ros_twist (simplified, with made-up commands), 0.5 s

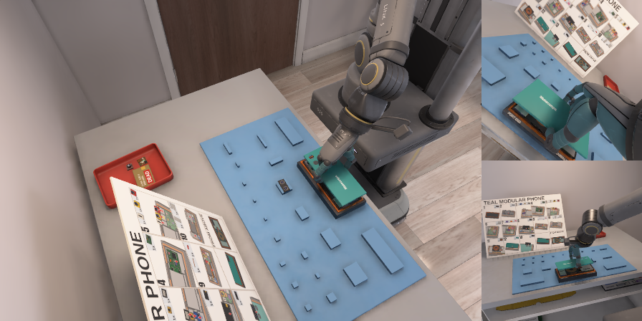R 352 227 878, -8 11 -99, 100 0 -8, 36, tips 13 6 97, 13 72 97, 5 37 53. Base. Camera 685 509 1490, -23 -54 -81, -89 45 -4

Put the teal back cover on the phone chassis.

twist: {linear: {x: 0.000, y: -0.002, z: -0.014}, angular: {x: 0.00, y: 0.01, z: 0.00}}
gripper: {position: 0.020}
thumb: {thumb_x: 0.000, thumb_y: 0.000, thumb_z: 0.000}
index: {index_x: 0.000, index_y: 0.000, index_z: 0.000}
middle: {middle_x: 0.000, middle_y: 0.000, middle_z: 0.000}
cmd_vel: {linear: {x: 0.000, y: 0.000}, angular: {z: 0.000}}
